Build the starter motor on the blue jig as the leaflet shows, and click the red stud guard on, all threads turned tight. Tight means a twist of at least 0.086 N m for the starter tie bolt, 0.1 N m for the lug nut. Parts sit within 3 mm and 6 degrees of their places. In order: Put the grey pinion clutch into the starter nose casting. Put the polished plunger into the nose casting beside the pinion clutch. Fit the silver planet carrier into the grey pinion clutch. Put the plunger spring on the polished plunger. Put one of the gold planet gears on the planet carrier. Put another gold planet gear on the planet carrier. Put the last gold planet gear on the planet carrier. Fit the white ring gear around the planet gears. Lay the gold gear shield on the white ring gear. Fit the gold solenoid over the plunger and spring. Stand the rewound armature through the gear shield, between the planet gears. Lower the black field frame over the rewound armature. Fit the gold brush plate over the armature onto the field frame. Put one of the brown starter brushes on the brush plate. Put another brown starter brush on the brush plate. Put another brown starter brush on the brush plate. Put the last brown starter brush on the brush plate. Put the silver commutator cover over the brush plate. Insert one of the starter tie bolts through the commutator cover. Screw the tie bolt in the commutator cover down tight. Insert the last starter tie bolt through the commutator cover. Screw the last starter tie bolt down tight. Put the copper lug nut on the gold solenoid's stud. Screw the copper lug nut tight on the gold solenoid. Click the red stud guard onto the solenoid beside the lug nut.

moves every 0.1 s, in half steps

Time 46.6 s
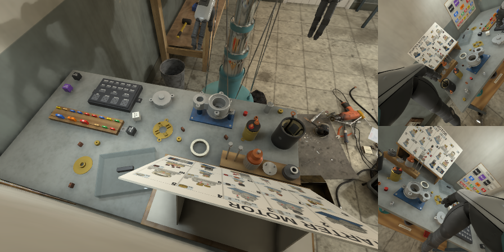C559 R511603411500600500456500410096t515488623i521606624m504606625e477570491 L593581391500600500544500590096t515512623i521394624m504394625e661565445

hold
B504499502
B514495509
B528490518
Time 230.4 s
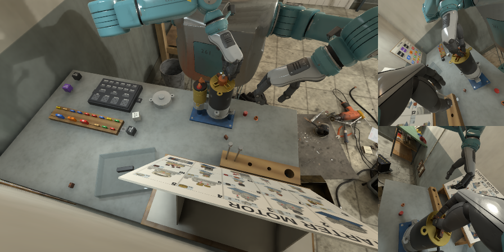C559 R529608365503600495549494413001t516536624i516558626m507545563e442569385 L554599334500600500600500498036t515479624i524428625m506428625e634580363

Rt500496500i499504500m500500501
Rt500494500i499506500m500501503
Rt499494500i499504500m500499507
Rt500497500i500502500m500499504
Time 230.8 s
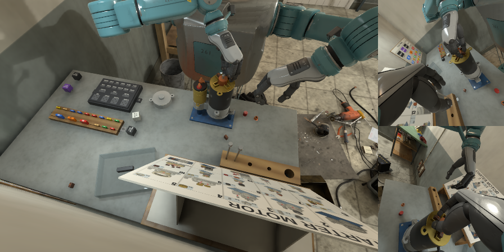C559 R529608365503600495549494413009t515530624i515563626m507545568e442569385 L554599334500600500600500498036t515479624i524428625m506428625e634580363

R500498500m499499506
R500492500t500501500m499499505
R500482500
R500470500m500500502
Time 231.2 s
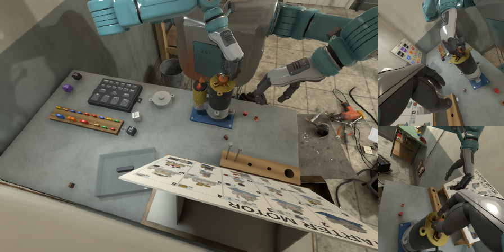C559 R529605365504600495549494413008t515530624i515563626m506543573e442568385 L554599334500600500600500498036t515479624i524428625m506428625e634580363

R500460500m500500502
R500464500m500500501
R500474500
R500486500
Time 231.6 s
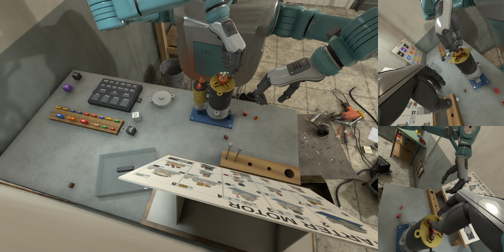C559 R529599365504600495549494413008t515530624i515563626m506543574e442565386 L554599334500600500600500498036t515479624i524428625m506428625e634580363

R500494500
hold
hold
R487488493500508500500
R470480486500516500500
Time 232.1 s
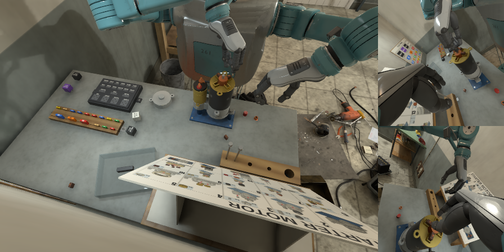C559 R528598365503600495548494412008t515530624i515563626m506543574e442564387 L554599334500600500600500498036t515479624i524428625m506428625e634580363

R444486473500528500500
R422500461500536500500
R403514450500542500500e447504529
R395526448500546500500e445514528
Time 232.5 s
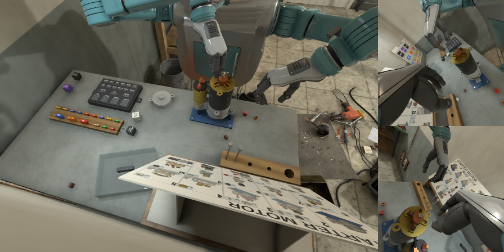C559 R513597358502600494525494403008t515530624i515563626m506543574e433564391 L554599334500600500600500498036t515479624i524428625m506428625e634580363

R394536446498548501500e447522524
R394542446501550502500e454524521
R397548447501550502500
R400554450500548500500
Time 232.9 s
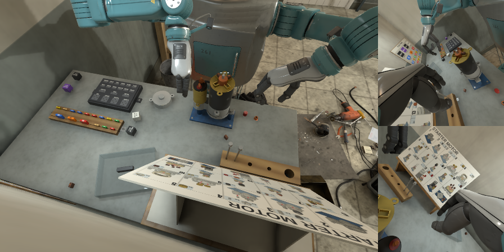C559 R491605347500600494490494401008t515530624i515563626m506543574e424569396 L554599334500600500600500498036t515479624i524428625m506428625e634579363

R413558457498544501500
R429554466499538503500
R455546478499528503500
R476538488500520500500
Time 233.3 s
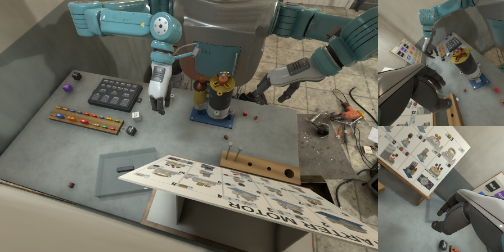C559 R476616339498600494464494407008t515530624i515563626m506543574e420576397 L554599334500600500600500498036t515479624i524428625m506428625e634579363

R490524494500510500500
hold
hold
hold
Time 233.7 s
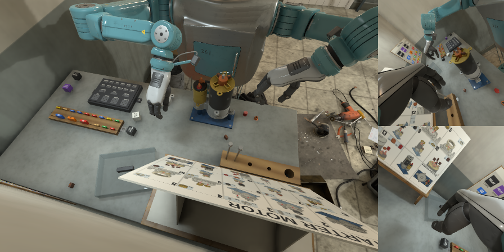C559 R475619338498600494460494409008t515530624i515563626m506543574e420577397 L554599334500600500600500498036t515479624i524428625m506428625e634579363

R501498502e502496499 L500498500e497504499
R501496502e501500497 Le497506495
Re500506496 L500498500e495514494
Re499512494 Le495518491
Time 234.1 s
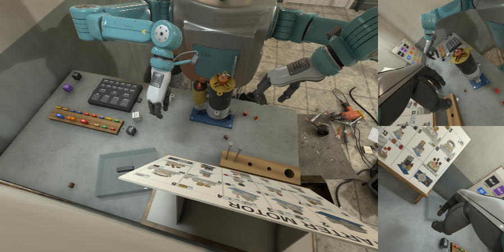C559 R475619339498600494460494409008t515530624i515563626m506543574e420578396 L554599333500600500600500498036t515479624i524428625m506428625e634581362

Re498516492 Le494522488
Re499520489 Le493524486
R499500498e499520489 L500500500e493524486
Re500518491 Le492518488
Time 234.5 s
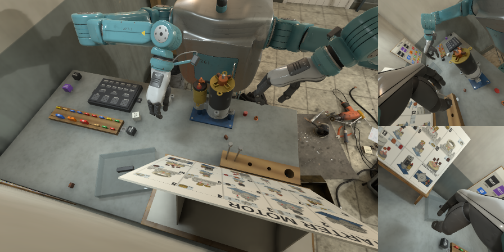C559 R475619338498600494460494409008t515530624i515563626m506543574e419582394 L554599333500600500600500498036t515479624i524428625m506428625e632586359

R500500500e501514493 L501500502e493514490
R500502500e500508496 L500502500e496510493
R502502499
hold
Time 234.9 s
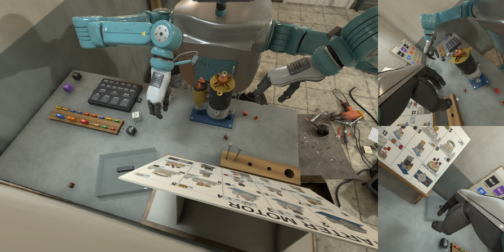C559 R475619338498600494460494409008t515530624i515563626m506543574e419584393 L554599334500600500600500498036t515479624i524428625m506428625e632588358

hold
hold
R480506492498508496500t500499500i500501500 L511496490
R459510481496518493500t500496500i500504500 L523492479
R433516469495530489500 L536490469
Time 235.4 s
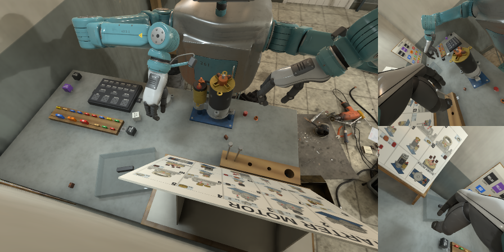C559 R472620337499600493457494410009t515530624i516564626m506543574e417585394 L555599332500600500600500498036t515479624i524428625m506428625e632588358

R417522459492538488500 L542494463499500498500
R400528452489546488500 L536504469
R389530449487550487500 L521512480
R383532447485552488500e476528519 L509512491
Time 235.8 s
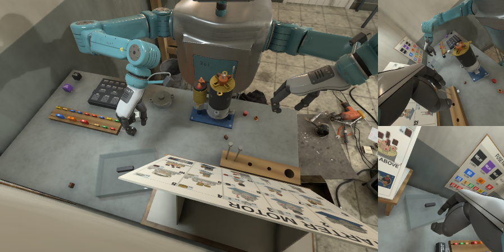C559 R451625327506599485429494430014t515526624i516567626m506543574e411592399 L563599326500600500600500498036t515479624i524428625m506428625e633590359

R385534446483552488500e482526514
R387534445482552491500e491524505
R388534447483552493500 L500498500
R391536448481552494500
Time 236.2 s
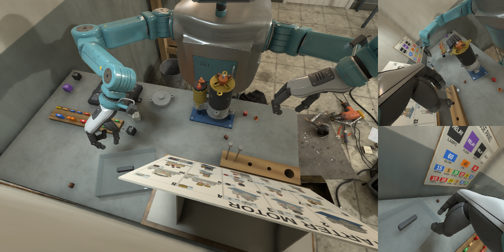C559 R428632315505596472408493462014t515526624i516567626m506543574e409597400 L563599325500600500600500498036t515479624i524428625m506428625e633590359

R392542447480552497500
R391544445479552499500
R395546448478552500500e527526464
R409546454480548501500 Le502494504
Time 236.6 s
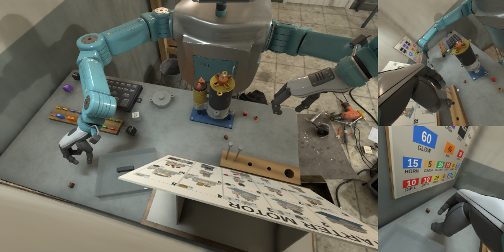C559 R405641304494591459400493499014t515526624i516567626m506543574e412603395 L563599325500600500600500498036t515479624i524428625m506428625e633590358

R426544461483540502500
R450540472488530504500
R471536483490520503500
R491520491495510503500
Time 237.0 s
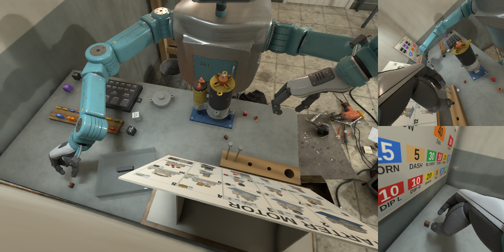C559 R392649298483587454403493522014t515526624i516567626m506543574e419608388 L563599325500600500600500498036t515479624i524428625m506428625e633589359

R498506496
hold
R502500499
hold
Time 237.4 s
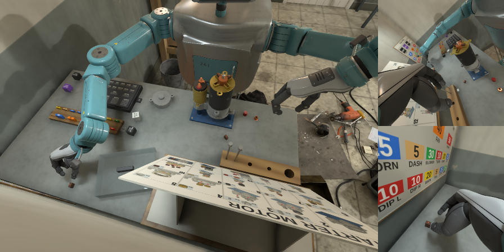C559 R392650298482586453403492524014t515526624i516567626m506543574e420609387 L563599325500600500600500498036t515479624i524428625m506428625e633589359

R498504496
R495508491500496500500
R494514483500490500500
R490520476499486498500
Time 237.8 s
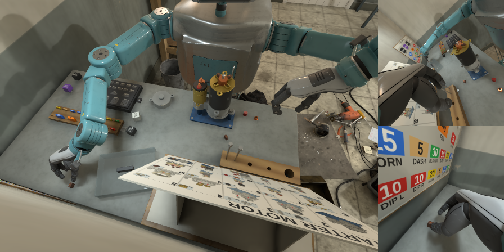C559 R391652296483587453402492521014t515526624i516567626m506543574e421610386 L563599325500600500600500498036t515479624i524428625m506428625e633589359

R491528478499488498500t500503499i500497499
R495534485498492501500t501510498i501490498m500500498
R497532490t500504499i500497499m500501500
R498526496500498500500t501509498i501492498m500500498
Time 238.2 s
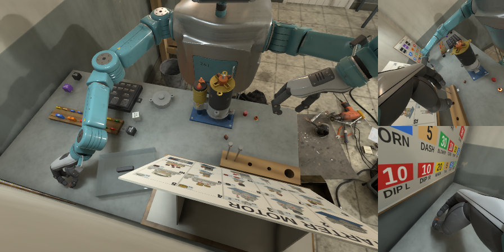C559 R390659292486586451401493514005t516532623i516561624m506544573e423613385 L563599325500600500600500498036t515479624i524428625m506428625e633589359

R500516500t499497501i499503501m500500501
Rt500501500i500498500
Rt499495502i499505502
Ri499503501
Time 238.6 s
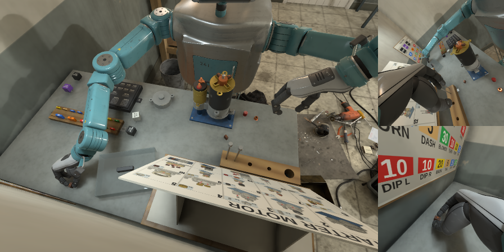C559 R390660292487586451401493514006t515531624i516562625m506543574e423614385 L563599325500600500600500498036t515479624i524428625m506428625e633589359

hold
Rt500503500i500497500
Rt500506500i500494500
Rt500506500
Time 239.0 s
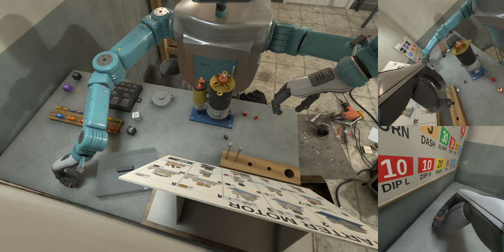C559 R390660292487586451401493514003t515534625i516560626m506543574e423614385 L563599325500600500600500498036t515479624i524428625m506428625e633589359

Rt500505500i501494500
Rt500505500i501494500
Rt500502500i500496500
Rt501509497i502491497m500500499
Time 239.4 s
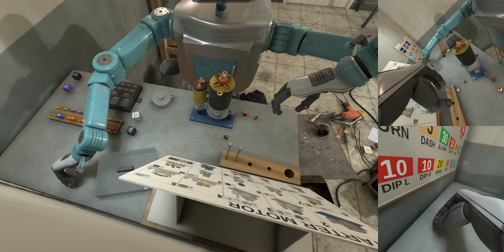C559 R390660292487586451401493514000t515536625i516557627m506543574e423614385 L563599325500600500600500498036t515479624i524428625m506428625e633589359

Rt502517493i503484492m500500497
R500498500t502523490i504478489
R503482501500496500500i503479490m500500497
R506462504500490500500t503522491m500500497
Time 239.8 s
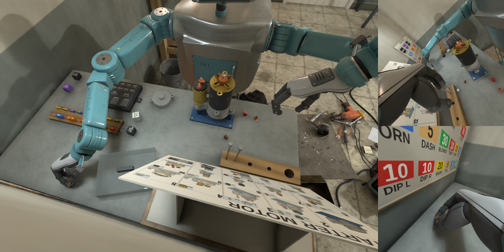C559 R390658292488586451401493512000t514539624i519556625m506544570e422614386 L563599325500600500600500498036t515479624i524428625m506428625e633589359

R525440514500476500500i502478490m500500497e452464538
R551426530500462500500t505520492m500500497
R576422544500452500500
R594422553500446500500t508520492m500500497
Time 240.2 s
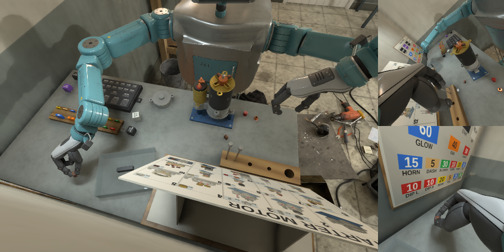C559 R402643299501586449401492485000t512539624i518555625m506544567e411606396 L563599325500600500600500498036t515479624i524428625m506428625e633590359

R605430557500444500500
R609436559501442497500t508521492m500500497e462472562
R610440558501442497500e470476556
R611442560502442499500e477478548
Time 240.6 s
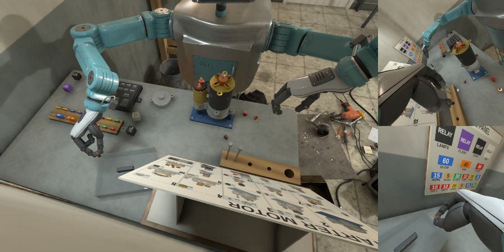C559 R425630311521586453415492448000t515538624i518556625m506544564e402601409 L563599325500600500600500498036t515479624i524428625m506428625e633589359

R613446559502442499500m500501499e483482538
R615450558502442499500e489482528
R615450558501442497500e496480518
R616452560502442499500
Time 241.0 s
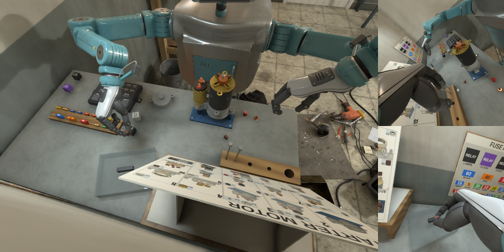C559 R449619324537586466443492419000t515538624i518556625m506545563e400597416 L563599325500600500600500498036t515479624i524428625m506428625e633589359

R617454559502442499500
R619456558499442498500
R620458560499442498500
R620460560502442499500
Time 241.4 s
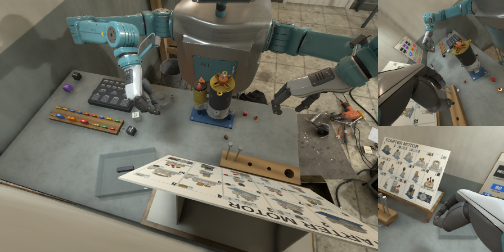C559 R471612335546586480474492404000t515538624i518556625m506545563e401594414 L563599325500600500600500498036t515479624i524428625m506428625e633589359

R622462559502442499500e525472465
R624462558502442499500
R623466561501442497500t507522491
R622472559501442497500
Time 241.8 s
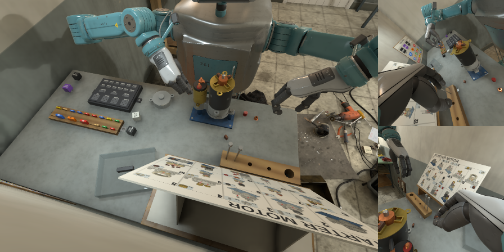C559 R499603350550586503520493402000t516538624i518556625m506545563e407589405 L563599325500600500600500498036t515479624i524428625m506428625e633589359

R610480554500448500500
R595490546500456500500
R567504531501468497500
R539516519501480497500
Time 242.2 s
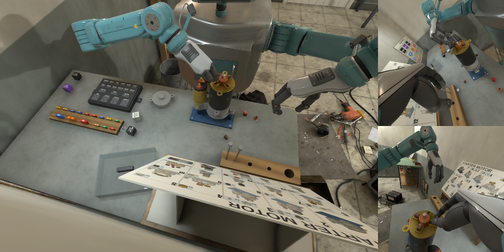C559 R516603359547586517546493412000t518538624i518555625m506545563e416588395 L563599325500600500600500498036t515479624i524428625m506428625e633589359

R515514508
R506506504
hold
Rt502522491i502479491
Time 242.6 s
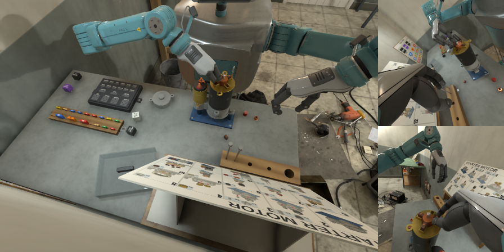C559 R518604360547586518548492413000t518538624i518555625m506545563e417589393 L563599325500600500600500498036t515479624i524428625m506428625e633589359

hold
hold
R503502496i501478490
R503504496
